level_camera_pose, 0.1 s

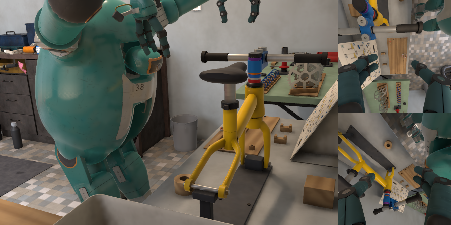R -38 120 950, 24 96 12, -44 0 90, 84, tips 0 -52 145, 12 50 147, -12 50 147. L 218 62 1179, 0 100 0, -85 0 53, 74, tips 0 46 145, 12 -45 147, -12 -45 146. Base. Camera 522, -2 30 95, 100 6 0
R491530488524596512456500590084t500500500i500500500m500500500 L554515545500600500415500553074t500500500i500500500m500500500 B500500500

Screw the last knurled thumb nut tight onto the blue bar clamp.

done
